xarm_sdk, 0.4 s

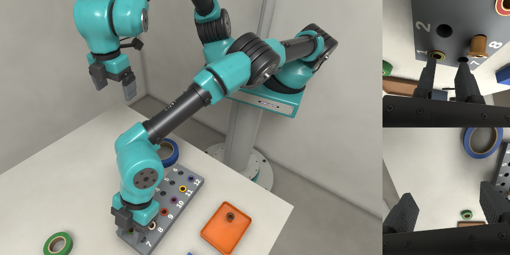R 637 -234 244, 0 0 -100, 0 100 0, 94. L 883 -23 53, 37 -2 -93, 3 100 -1, 31. Camera 1031 216 632, -64 -34 -69, -47 88 0
right.set_servo_cartesian([636.9, -233.8, 244.3, -180.0, 0.0, -180.0])
right.set_gripper_position(850)
left.set_servo_cartesian([883.3, -22.7, 52.8, -179.6, 21.6, 178.6])
left.set_gripper_position(283)

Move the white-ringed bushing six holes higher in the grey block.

right.set_servo_cartesian([636.9, -233.9, 244.3, -180.0, 0.0, -180.0])
left.set_servo_cartesian([874.7, -16.0, 68.2, -179.7, 18.8, 179.0])
left.set_gripper_position(310)
